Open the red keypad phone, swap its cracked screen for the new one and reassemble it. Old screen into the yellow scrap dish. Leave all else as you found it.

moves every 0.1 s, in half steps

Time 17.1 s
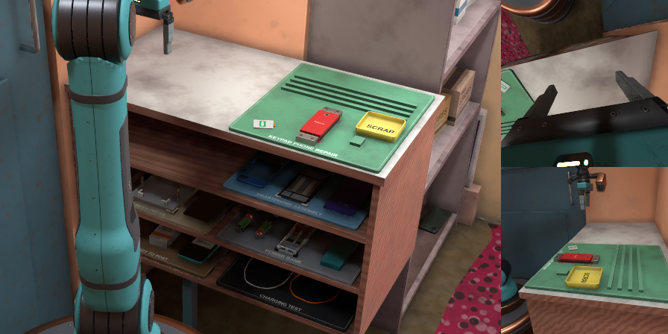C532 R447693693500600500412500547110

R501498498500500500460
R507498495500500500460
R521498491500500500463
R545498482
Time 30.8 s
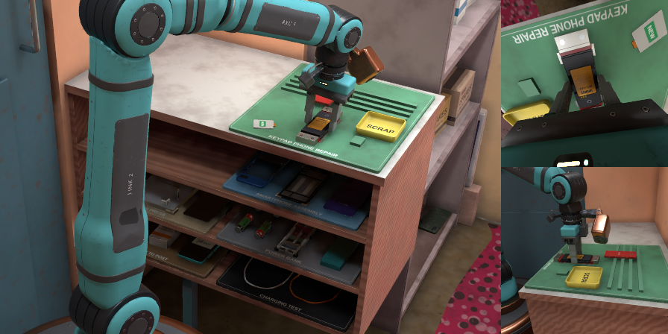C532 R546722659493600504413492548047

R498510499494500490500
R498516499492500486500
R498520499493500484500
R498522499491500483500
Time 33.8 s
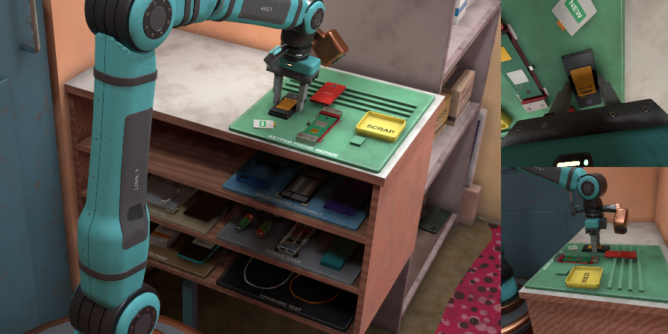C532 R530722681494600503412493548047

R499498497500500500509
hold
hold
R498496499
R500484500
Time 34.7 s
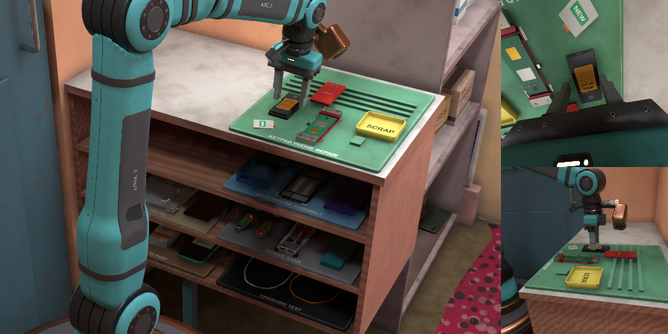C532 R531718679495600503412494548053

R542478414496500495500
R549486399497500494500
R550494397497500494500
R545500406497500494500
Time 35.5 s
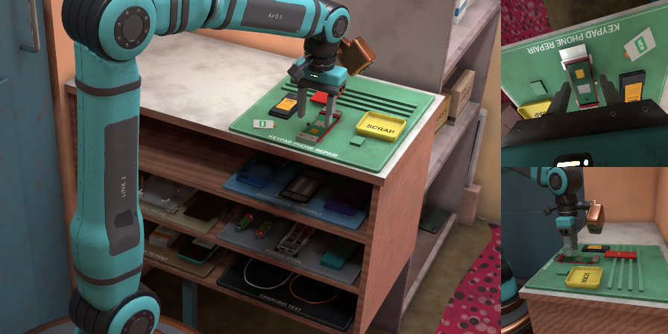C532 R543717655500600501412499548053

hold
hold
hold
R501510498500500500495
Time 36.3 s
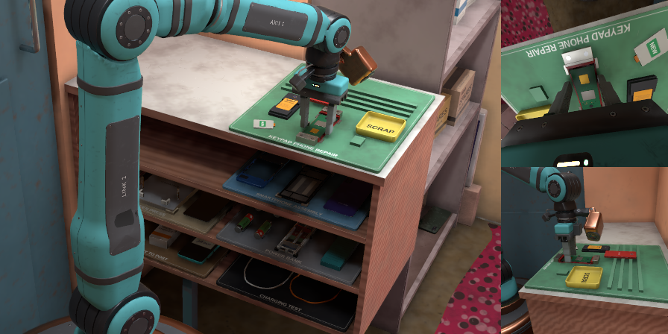C532 R544721654500600500412500548048

R497506498
hold
R498500499500500500496
hold
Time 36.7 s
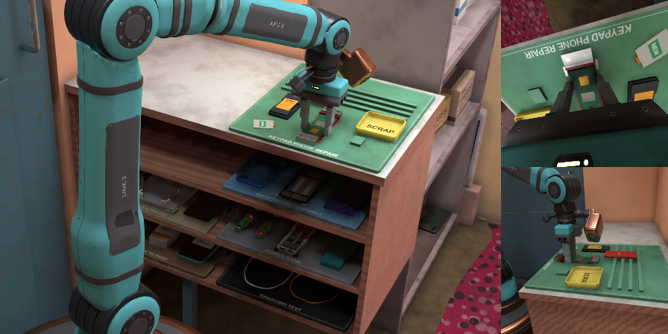C532 R544722653500600500412500548044

R498496499500500500494
R498496499
R498494499
R498484499
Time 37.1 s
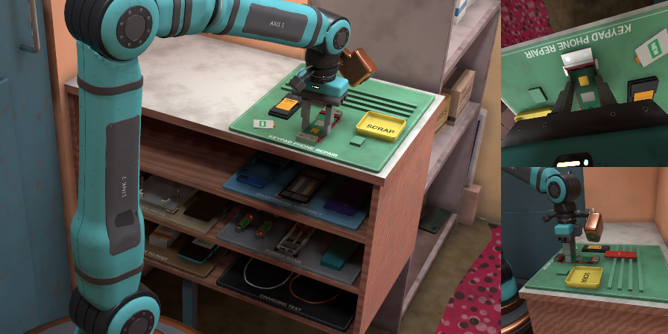C532 R544722653500600500412499548040

R499472502
R509466512
R521466528
R540474551
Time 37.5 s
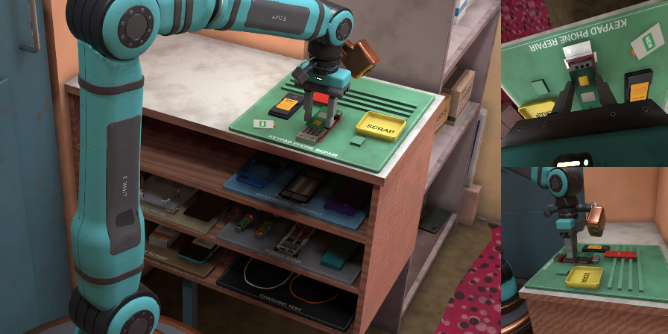C532 R546717656500600500412500548040

R555482568
R569490585
R575496591
R571502589
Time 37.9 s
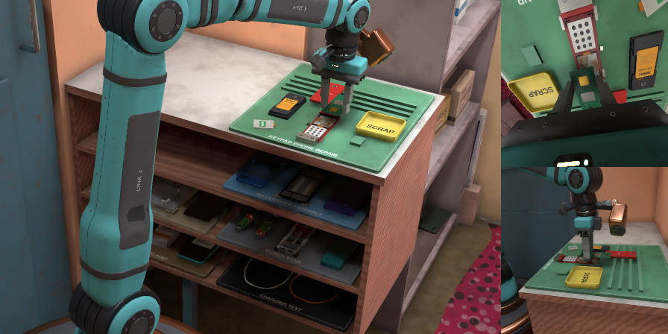C532 R557716669499600500412499548040

R566508579
R551514564
R538520547
R523524529
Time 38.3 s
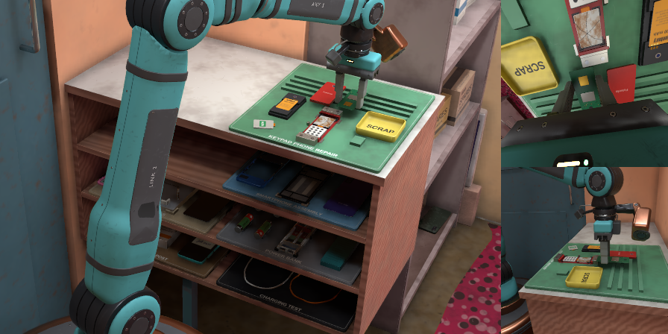C532 R565719679499600500412499548040

R511524513
R502516504
R498506499501500498500
R498500499
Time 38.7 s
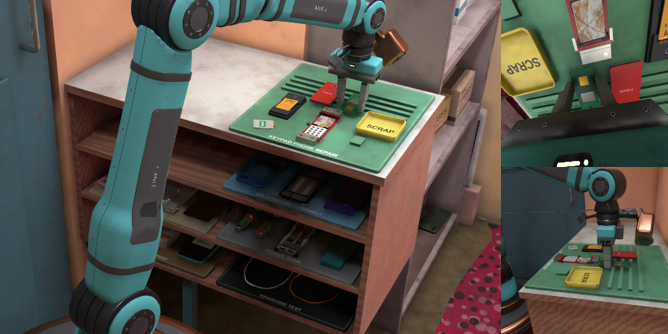C532 R566722680500600500412500548040

hold
hold
R497498501500500500508
hold
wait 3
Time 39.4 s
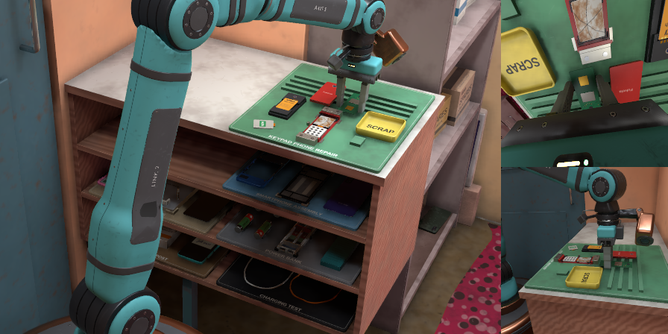C532 R566722680500600500412500548049

hold
R498490499
R498478499
R492468491
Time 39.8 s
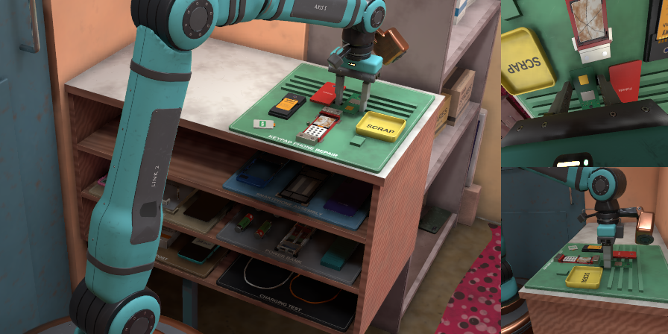C532 R566720680500600500412500548048

R478462478
R457466459
R436474438
R428486429
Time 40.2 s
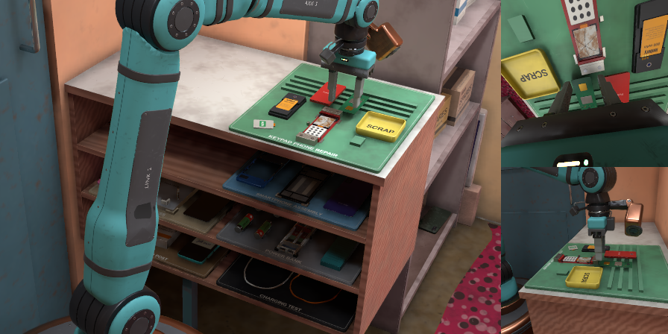C532 R559716674500600500412500548048

R428498429
R440506443
R457514459
R474512476
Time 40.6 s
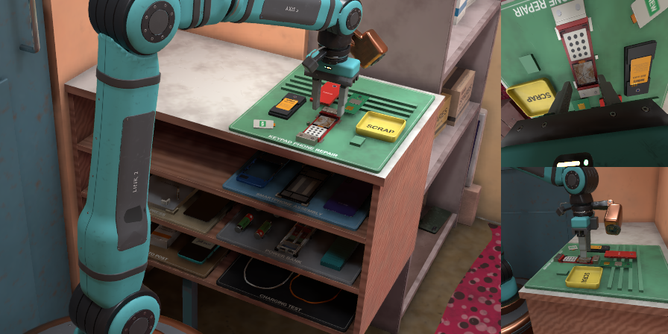C532 R551717665500600500412500548048

R486508488
R494502494
hold
hold
hold
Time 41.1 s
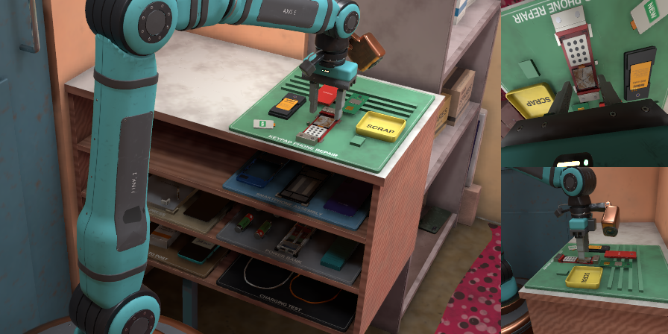C532 R550718664500600500412500548048

R498510499500500500495
R498522499500500500494
R498528499
R498524499
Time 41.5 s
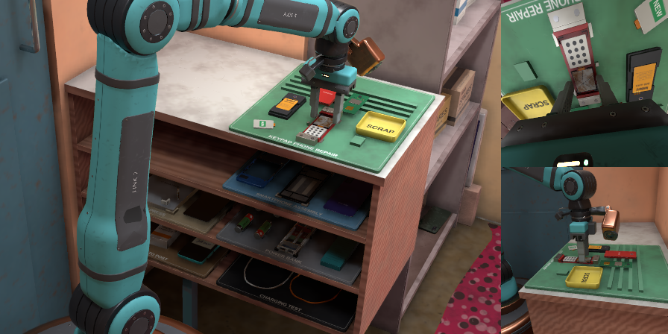C532 R550721664500600500412500548042

hold
hold
R498500499
R498498499500500500497
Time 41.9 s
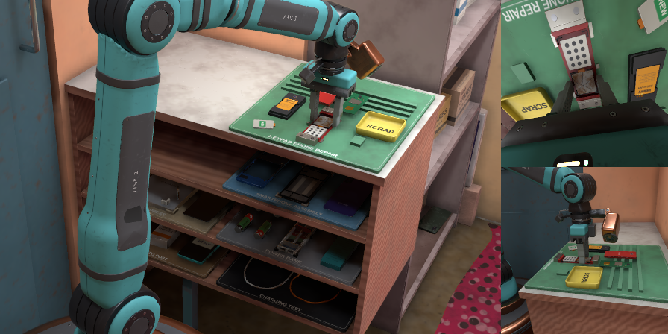C532 R550722664500600500412500548042

hold
R498498499500500500493
hold
R498496499
R498484499
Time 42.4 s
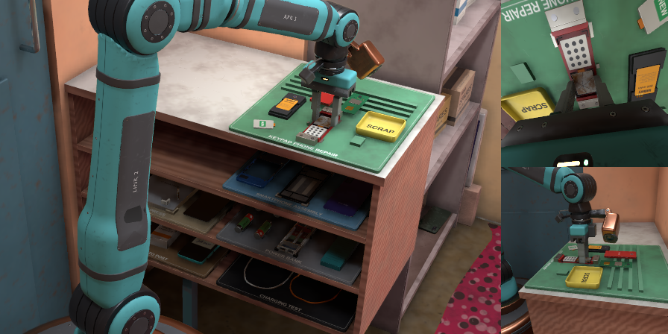C532 R550722664500600500412500548035

R501470498
R516460496
R540462491
R572470483
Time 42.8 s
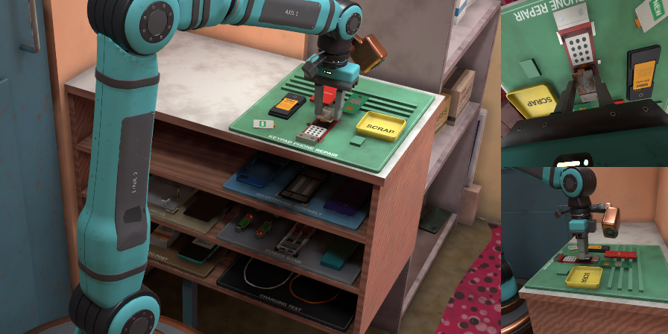C532 R552718664500600500412500548035

R600478479
R616486474
R619492473
R607500474
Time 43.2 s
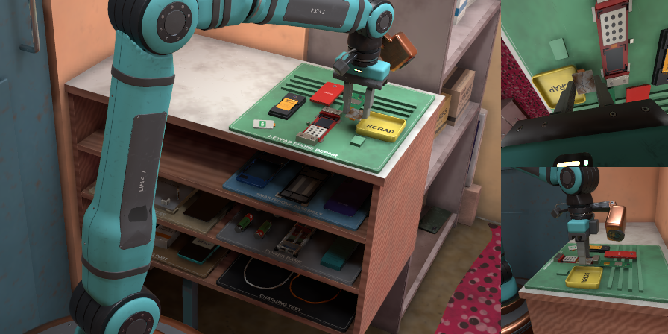C532 R569715660499600500412499548035

R589504477
R564506484
R543508490
hold
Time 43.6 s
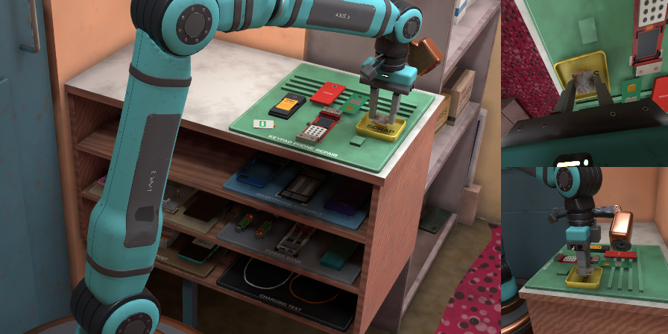C532 R581717657499600500412499548035

hold
hold
R498498499
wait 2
R498512499
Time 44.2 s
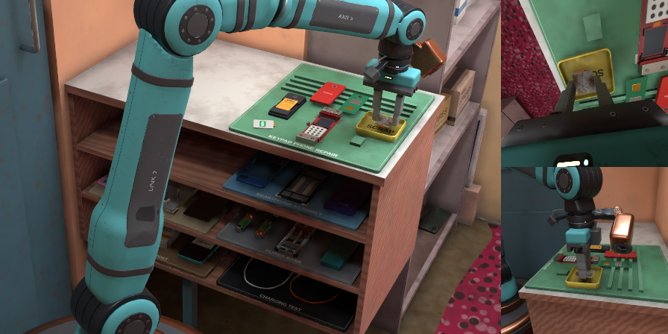C532 R582717657500600500412500548035

R498526499
R498530499
R497522501
hold
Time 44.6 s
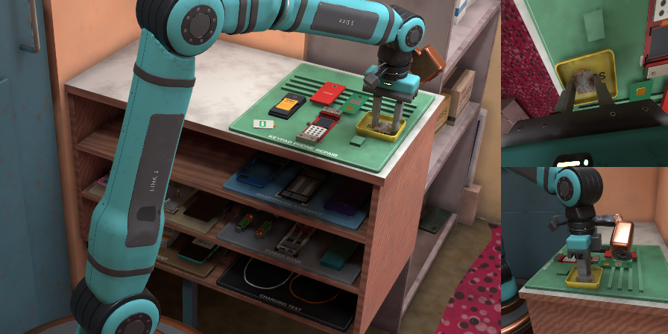C532 R582721657499600500412499548035

R496502500501500498508
hold
hold
R498498499
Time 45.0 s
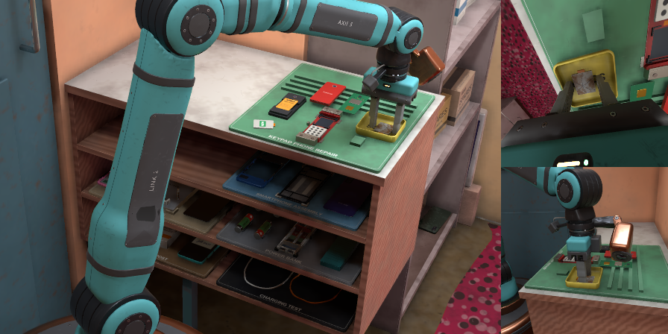C532 R582722657500600500412500548043

R498494499
R498480499
R496462500500496500508
R478456499500482500500
R455460502500462500500
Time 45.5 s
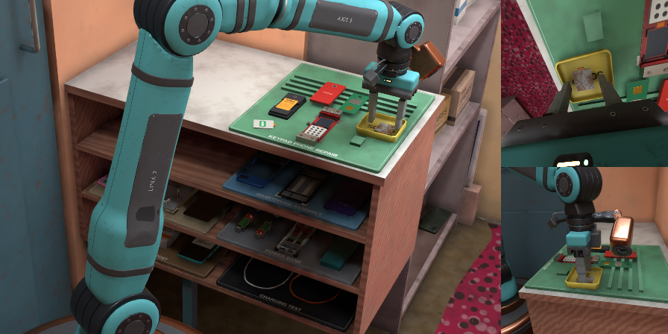C532 R582718657500600500411500546051

R422470504500436500500
R394476504500412500500
R371484504500392500500
R360488503500382500500
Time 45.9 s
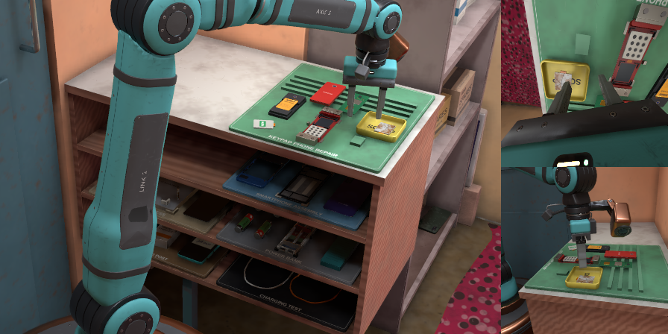C532 R568714658500600500400500506051

R355494504500376500500
R352496505500374500500
R352500505499374502500
R354502506499376502500
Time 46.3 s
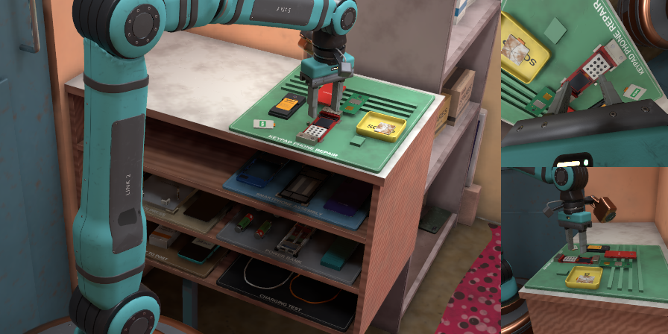C532 R548714659501600500414501448051

R359506505499380502500
R368510505501388503500
R387514504501404503500
R407516502501422503500
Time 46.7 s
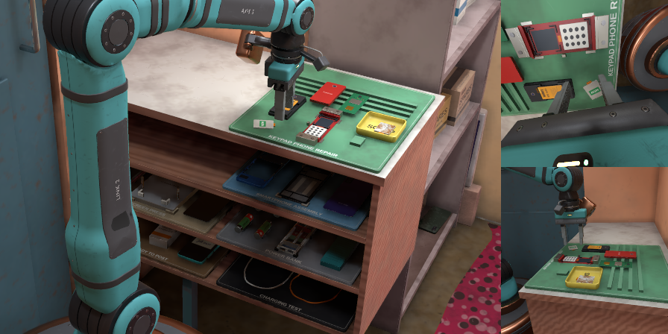C532 R524715660500600500469500405051

R435518502500444500500
R456518500500464500500
hold
R489506499
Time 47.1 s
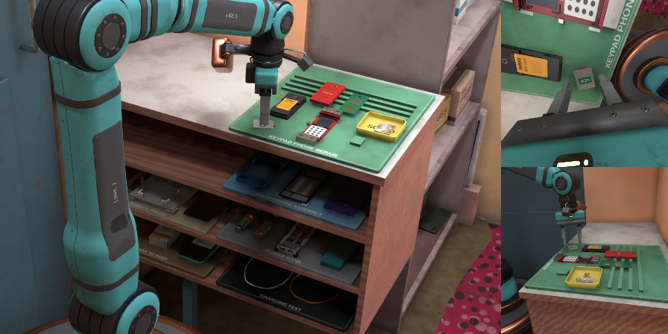C532 R515718660501600500494500400051

R496500500
hold
hold
R498508499500500500493
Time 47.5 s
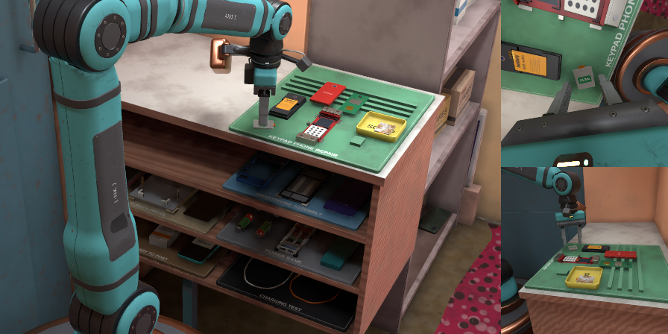C532 R515719660500600500495500400051

R501518498
R501524498
R501522498500500500496
hold
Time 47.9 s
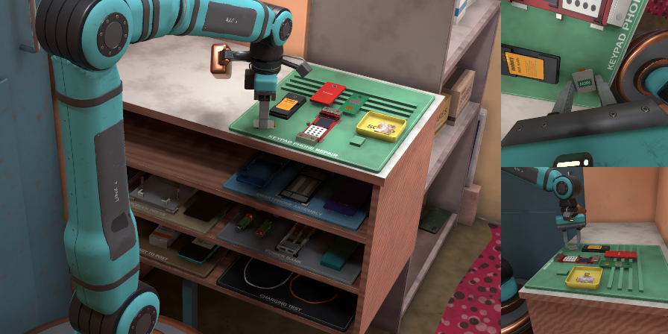C532 R515722660500600500495500400040

R498506499
hold
R498498499502500501493
hold
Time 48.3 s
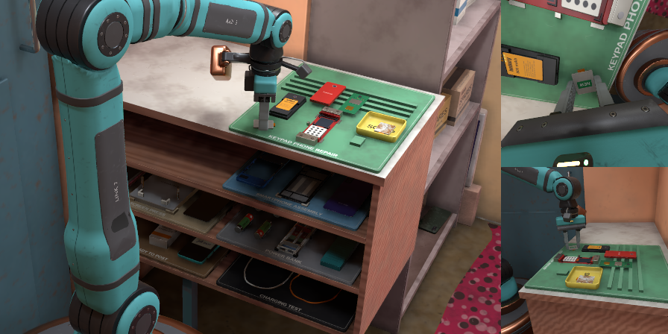C532 R515723661500600500495500400035

hold
hold
R498496499
R498484499
R501470498500502500500
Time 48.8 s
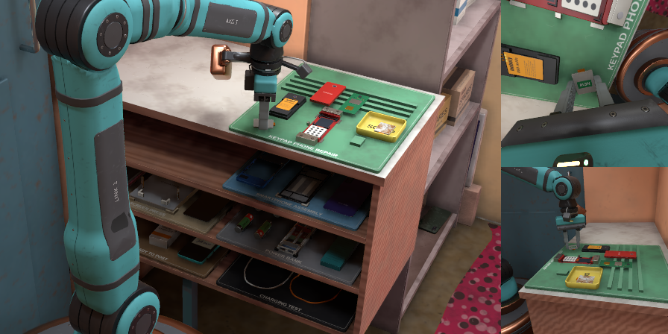C532 R515723660500600500495500400035

R512460500500520500500
R524460502500542500500
R543464506502574501500
R558472508503600502500
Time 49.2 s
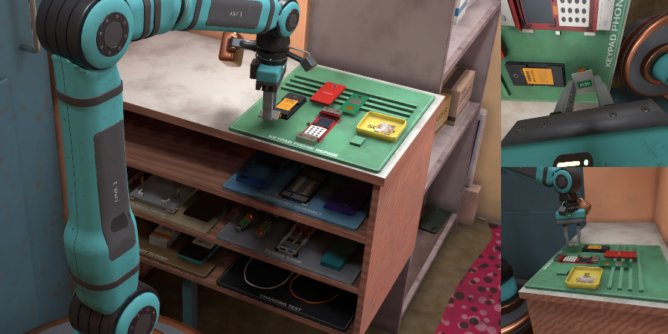C532 R519716661500600501471501404035

R569480507504620500500
R578486508504630500500
R581492507504634498500
R583496508504636498500
